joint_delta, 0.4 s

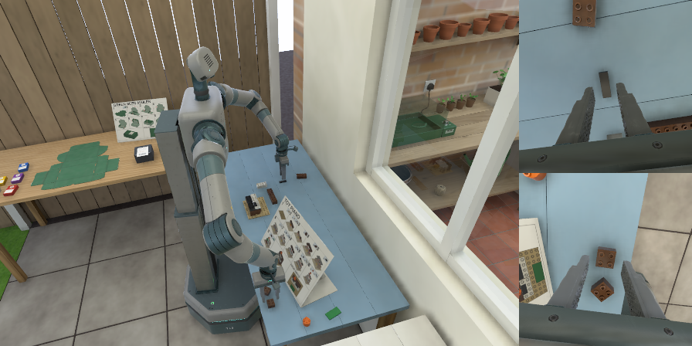R joints 55 83 -120 110 -131 35 -48, 260 -542 58, 0 0 -100, -99 -15 0, 50. L joints 46 53 -91 109 51 -66 73, 426 304 52, 0 0 -100, 15 -99 0, 34. Torso joints 889. Base. Camera 238 -1368 1358, 2 80 -60, 99 -7 -7

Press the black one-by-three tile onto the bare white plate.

L475480497454483529491500 B500500500
